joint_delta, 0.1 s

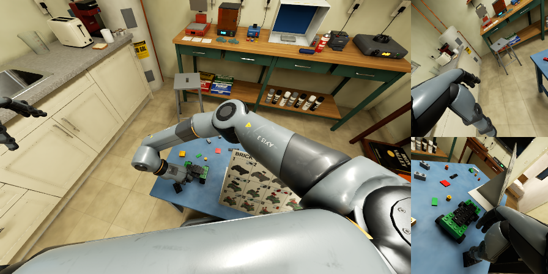R joints 82 -3 -106 60 -84 94 4, 356 78 78, 0 1 -100, -26 -97 -1, 44, tips 17 16 123, 26 76 125, 6 77 124, -13 40 67. L joints -5 55 39 128 66 -98 12, 434 472 413, 1 0 -100, -100 0 -1, 96, tips 17 13 122, 29 -106 123, 6 -107 125, -18 -107 121. Torso joints 734. Base. Head -7 55. Camera 122 -8 719, 57 -7 -82, -13 -99 0

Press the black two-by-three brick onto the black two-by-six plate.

R483482523523398525432501t500500500i500500500m500500500r500500499
